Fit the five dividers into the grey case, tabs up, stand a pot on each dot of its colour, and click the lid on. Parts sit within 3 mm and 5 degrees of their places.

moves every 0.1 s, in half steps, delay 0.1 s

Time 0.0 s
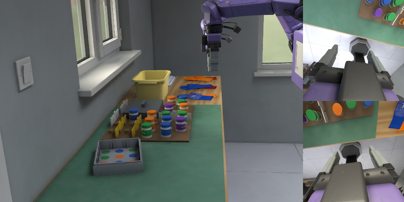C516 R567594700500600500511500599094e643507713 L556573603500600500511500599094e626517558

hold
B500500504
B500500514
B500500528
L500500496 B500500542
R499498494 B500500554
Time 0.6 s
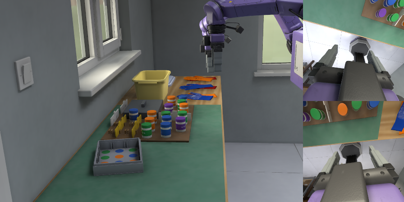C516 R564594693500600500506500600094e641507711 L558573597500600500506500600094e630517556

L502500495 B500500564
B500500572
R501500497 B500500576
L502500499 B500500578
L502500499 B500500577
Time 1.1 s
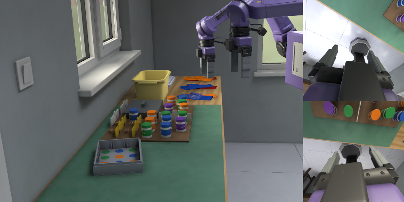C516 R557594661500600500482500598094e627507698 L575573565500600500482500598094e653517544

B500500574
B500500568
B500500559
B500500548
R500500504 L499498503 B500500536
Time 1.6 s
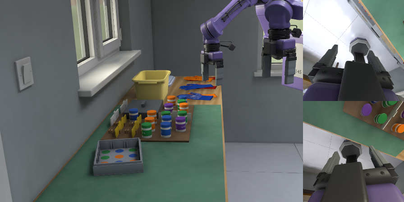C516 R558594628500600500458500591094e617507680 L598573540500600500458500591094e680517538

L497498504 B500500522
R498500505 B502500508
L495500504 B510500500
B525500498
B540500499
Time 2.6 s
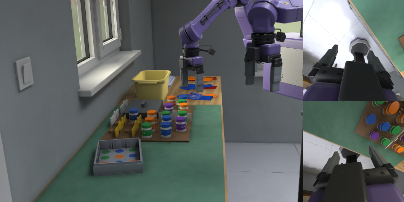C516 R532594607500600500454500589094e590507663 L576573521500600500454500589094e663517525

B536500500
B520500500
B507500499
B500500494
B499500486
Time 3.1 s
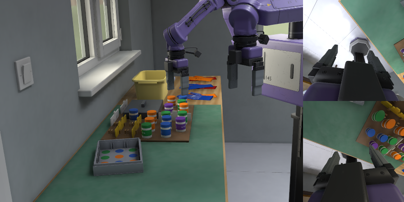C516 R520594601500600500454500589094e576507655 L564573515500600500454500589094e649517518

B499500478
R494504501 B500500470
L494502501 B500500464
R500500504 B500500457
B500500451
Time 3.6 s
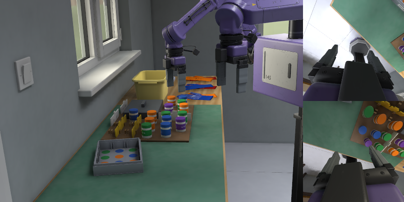C516 R518594615500600500463500593094e579507662 L554573524500600500463500593094e640517518

B500500444
B500500439
L498500501 B500500434
B500500429
R501498502 B500500424
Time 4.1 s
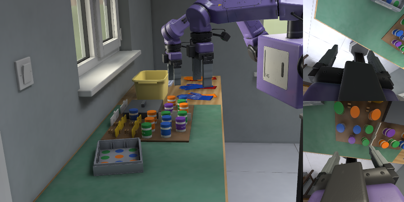C516 R519594644500600500483500599094e588507676 L535573548500600500484500599094e618517523

L502498504 B500500421
B500500418
R501500502 B500500415
B500500413
B500500412
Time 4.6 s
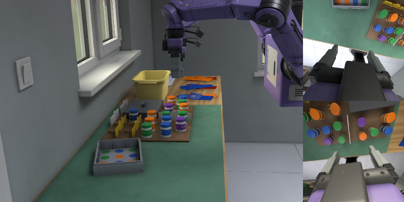C516 R530594682500600500513500599094e604507692 L517573586500600500513500599094e589517537

B500500412
B500500411
L500500500 B500500412
B500500414
B500500416
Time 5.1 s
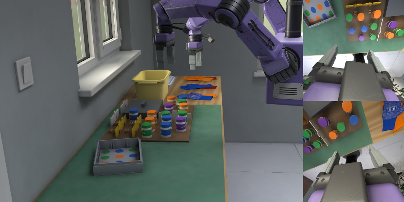C516 R553594718500600500543500590094e627507704 L510573630500600500543500590094e564517562

B500500418
B500500421
B500500426
B500500430
B500500435
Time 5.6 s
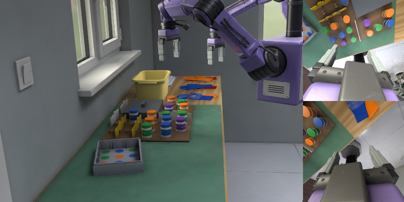C516 R582594742500600500567500574094e650507708 L517573670500600500567500574094e549517590

B500500440
B500500447
R499500498 L499500498 B500500453
L498500496 B500500460
R497500499 B500500466
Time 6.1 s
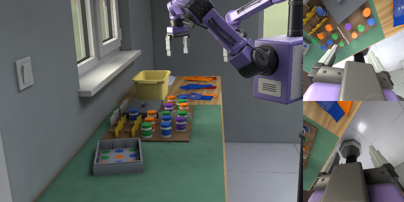C516 R606594753500600500580500560094e667507707 L528573696500600500580500560094e543517612

B500500473
B500500480
B500500488
R497500499 L498500496
hold
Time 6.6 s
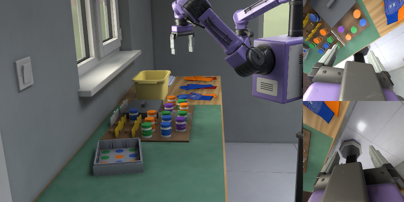C516 R616594757500600500585500553094e674507705 L533573705500600500585500553094e542517621

hold
R499498498
hold
hold
hold
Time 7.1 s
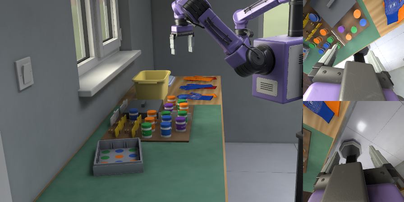C516 R615594756500600500585500553094e674507705 L533573705500600500585500553094e542517621

L497502499
L487510491500502500500
L473520480500506500500
L446540462500512500500
L420558445500518500460
L401574433500524500460e443558441
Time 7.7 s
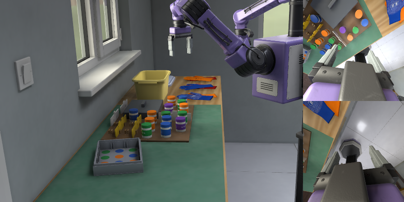C516 R615594756500600500585500553094e674507705 L530575702500600500586500551094e540518619

L393582425500528500460e441568438
L390584424500530500460e445572438
L390584424500532500465e452574441
L390584424498532501500e458576445
L389584423498532501500
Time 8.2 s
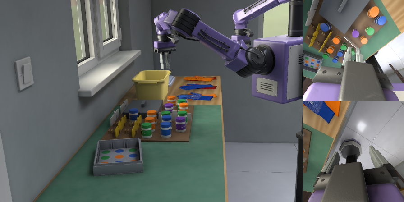C516 R615594756500600500585500553094e674507705 L509590689501600500594499535014e529530607

L387586423498534501500
L386586422501534502500
L387586423501534502500
L389584423501532502500
L387582423499532503500
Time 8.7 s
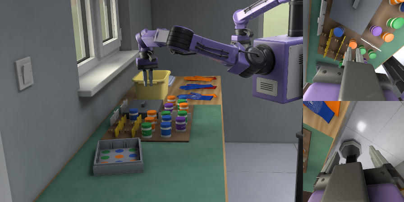C516 R615594756500600500585500553094e674507705 L488607675501600500599499513014e523544599

L387582423499530503500
L387582423499530503500e487548504
L394578427501526502500
L410566439501522502500
L433548454501516502500
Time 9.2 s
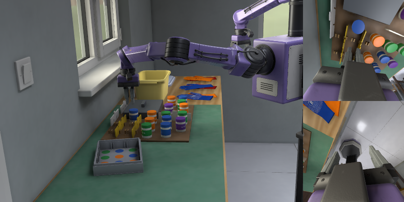C516 R615594756500600500585500553094e674507705 L466623660501600500600499492014e520554598

L458528474
hold
L492502497
hold
hold
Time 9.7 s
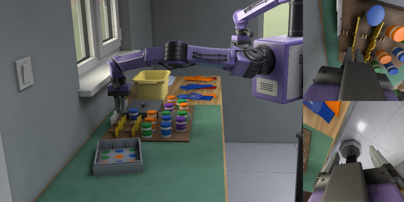C516 R615594756500600500585500553094e674507705 L457629654500600500599500485014e519557601

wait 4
L501498502
hold
hold
L501508502
L501520502
L501540502
L501554502
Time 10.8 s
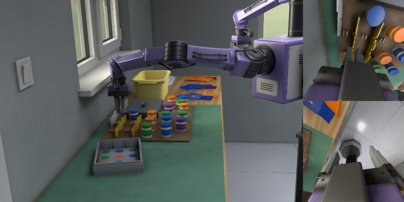C516 R615594756500600500585500553094e674507705 L457630654500600500599500485014e519557601

L501558502
L500550500
L500538500
L500528500
hold
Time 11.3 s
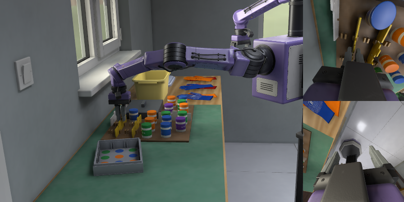C516 R615594756500600500585500553094e674507705 L457640655500600500599500485014e519559603

hold
hold
L500500500500500500486
hold
hold
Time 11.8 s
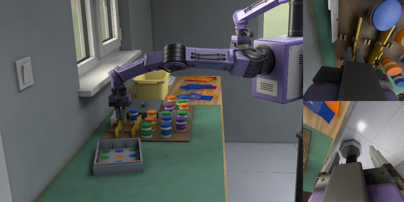C516 R615594756500600500585500553094e674507705 L457642655500600500599500485003e519560604

hold
L500498500
L500486500
L502468499
L501436493500498500500
L502410481
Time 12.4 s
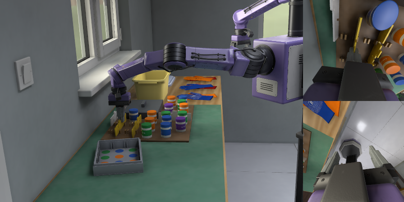C516 R615594756500600500585500553094e674507705 L457639655500600500599500485003e519560604

L500402449500494500500e512488437
L499410416499492498500e518506413
L497432384499490498500
L495456367499490498500
L497478357497490499500
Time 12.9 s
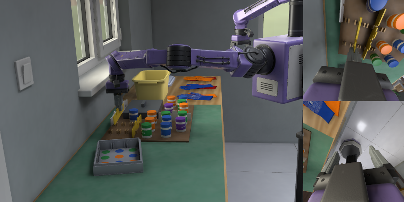C516 R615594756500600500585500553094e674507705 L457623642500600501599500490003e521558591

L498492354497490499500
L497500352497488499500
L497502352497488499500
L496504351497488499500
L497506348497488499500
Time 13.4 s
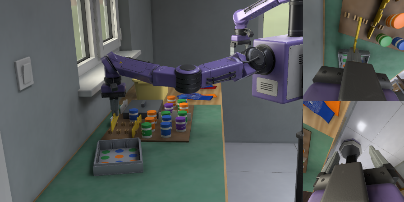C516 R615594756500600500585500553094e674507705 L455621614500600501600500497003e527575574

L497508348497488499500e534544464
L497514348497488499500
L498528354497490499500
L498540368497490499500
L499550401
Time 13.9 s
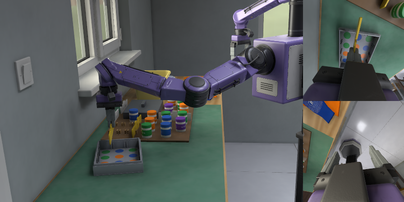C516 R615594756500600500585500553094e674507705 L454623586500600501600500504003e533586567

L501548437498494501500
L500536469
hold
hold
hold
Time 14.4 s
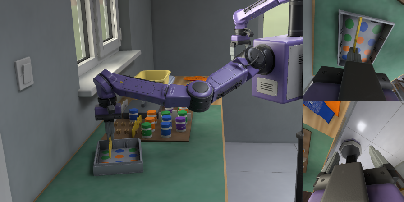C516 R615594756500600500585500553094e674507705 L454630576500600500600500507003e536589565

hold
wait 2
L500510500
L500522500
L499544498e502516504
L499558498e504520505
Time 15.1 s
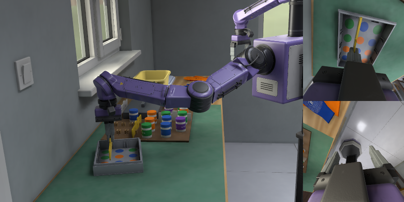C516 R615594756500600500585500553094e674507705 L454632576500600500600500507003e536590565

L500558500e504520505
L500548500e504516503
L500536500
L500526500500500500510
L500518500
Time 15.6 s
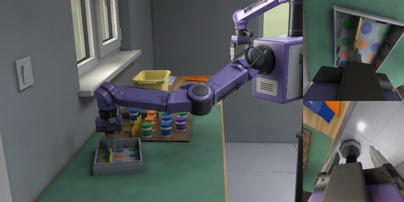C516 R615594756500600500585500553094e674507705 L454642575500600500600500507003e537593566

hold
L502504499
L502498499
L502484499
L500466500
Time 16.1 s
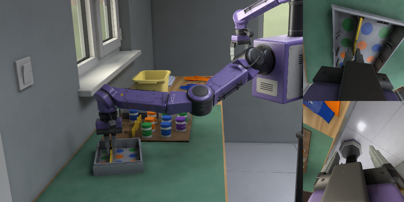C516 R615594756500600500585500553094e674507705 L454644575500600500600500507013e537593566

L501432502
L503406510e493478499
L511404541500504500500
L521420576500506500500
L531446610500510500500
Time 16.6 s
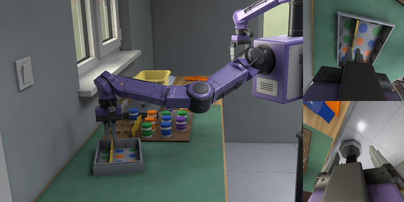C516 R615593756500600500585500553094e674507705 L455630578500600500600500507013e536590565

L535468627499510498500
L538484637501512497500
L539494641501512497500
L540498643502512499500
L542500642502512499500e476472520
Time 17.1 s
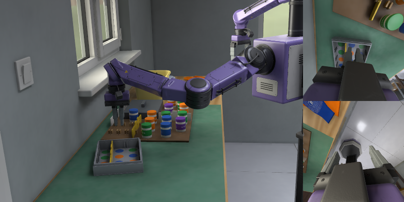C516 R615594756500600500585500553094e674507705 L461624602500600499600500499013e535587565

L542502642502512499500e471466527
L542502642502512499500
L540502643502512499500
L539504641502512499500
L540510638502510499500
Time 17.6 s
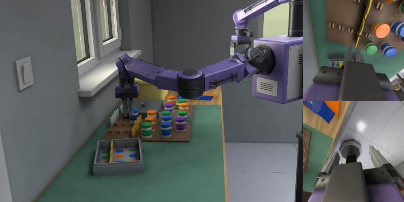C516 R615594756500600500585500553094e674507705 L469625630500600499600500491013e530579571

L538516628502510499500
L530522603
L521526572502506499500
L513520540
L505512520
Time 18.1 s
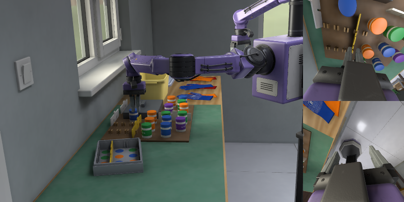C516 R615594756500600500585500553094e674507705 L475628651500600499599500486013e523565582

L501506506
hold
hold
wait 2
L500508500
L500520500
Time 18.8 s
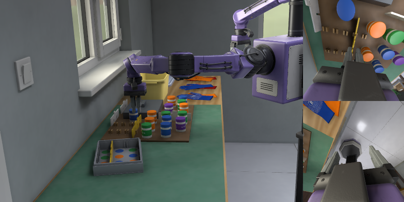C516 R615594756500600500585500553094e674507705 L476629652501600500599499485013e523564583

L499540498
L499556498501500502500
L499558498
L499550498
L502538499
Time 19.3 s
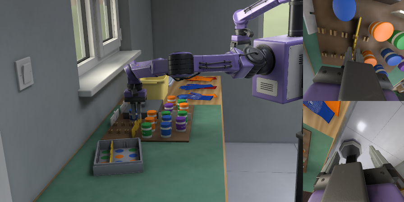C516 R615594756500600500585500553094e674507705 L475638652500600500599500485013e522564584

L502528499
L502518499
L500508500500500500500
hold
L500500500500500500487
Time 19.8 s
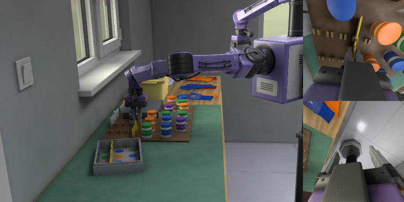C516 R615594756500600500585500553094e674507705 L475642652500600500599500485013e522565585

hold
hold
hold
L500498500
L500484500
L499464498
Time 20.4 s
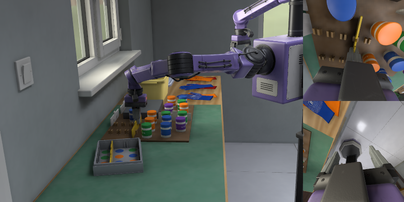C516 R615594756500600500585500553094e674507705 L475642652500600500599500485003e522564585

L500430491500498500500
L499402476500496500500
L495400440500494500500
L490412402497492499500
L488440370497490499500
